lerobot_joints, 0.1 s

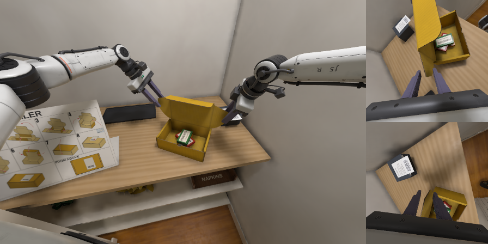R joints 118 18 -127 78 -62 48 -37, 619 -68 1025, 33 23 -92, -94 12 -30, 39. L joints 101 38 -108 50 129 -70 -96, 661 267 1030, 23 -44 -87, -94 12 -31, 40. Torso joints 395. Base. Head 14 41. Camera 153 20 1371, 73 18 -66, 24 -97 0
{"right_j1.pos": 117.9, "right_j2.pos": 17.8, "right_j3.pos": -127.3, "right_j4.pos": 78.0, "right_j5.pos": -62.1, "right_j6.pos": 48.3, "right_j7.pos": -36.6, "right_grip.pos": 31, "left_j1.pos": 101.5, "left_j2.pos": 37.7, "left_j3.pos": -108.4, "left_j4.pos": 49.8, "left_j5.pos": 129.2, "left_j6.pos": -70.0, "left_j7.pos": -95.9, "left_grip.pos": 31, "t1.pos": 394.6, "forward.pos": 0.0, "left.pos": 0.0, "turn_left.pos": 0.0, "pan.pos": 13.7, "tilt.pos": 41.2}

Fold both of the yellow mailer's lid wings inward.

{"right_j1.pos": 118.8, "right_j2.pos": 18.4, "right_j3.pos": -127.8, "right_j4.pos": 80.8, "right_j5.pos": -63.1, "right_j6.pos": 47.2, "right_j7.pos": -34.5, "right_grip.pos": 26, "left_j1.pos": 102.1, "left_j2.pos": 40.1, "left_j3.pos": -108.6, "left_j4.pos": 53.9, "left_j5.pos": 128.3, "left_j6.pos": -68.8, "left_j7.pos": -94.4, "left_grip.pos": 27, "t1.pos": 394.9, "forward.pos": 0.1, "left.pos": 0.0, "turn_left.pos": 0.0, "pan.pos": 13.6, "tilt.pos": 41.2}
